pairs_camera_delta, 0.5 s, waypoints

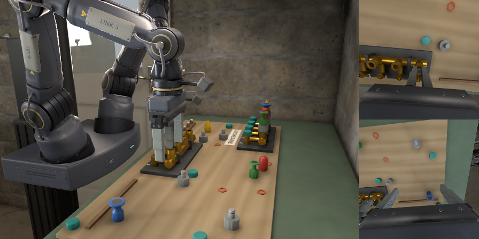R -22 59 712, 3 96 28, -32 27 -91, 110. L -28 75 985, 2 96 27, -32 27 -91, 12. Base. Camera 447, -3 -96 -27

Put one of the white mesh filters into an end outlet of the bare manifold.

R: position x=+0 y=+0 z=+0 | L: position x=+0 y=+3 z=+1 rotation rx=+0.1 ry=+0.0 rz=+0.0 grip=+13 | base forward=+0 left=+0 turn_left=+0.0
